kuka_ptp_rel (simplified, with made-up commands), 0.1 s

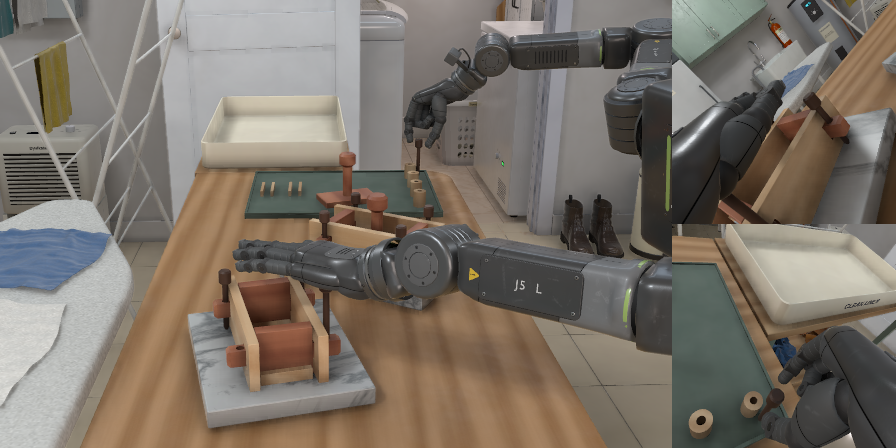R joints 82 133 -80 107 87 -43 44, 234 -685 88, 28 12 -95, 52 -85 5, 19, tips 15 23 124, 15 71 126, 7 43 74, -10 40 66, -21 40 59. L joints 96 33 -94 88 78 -19 11, 627 -4 72, 31 -38 -87, -54 68 -49, 29, tips 55 -104 74, 26 -141 101, 4 -155 100, -17 -145 97, -40 -123 85. Torso joints 203. Base. Camera 806 837 506, -23 -91 -35, -97 25 0

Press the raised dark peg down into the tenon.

L: PTP_REL {A1 -0.21, A2 -0.14, A3 -0.03, A4 -0.30, A5 0.17, A6 0.17, A7 -0.35}
L: GRIP(29.5)
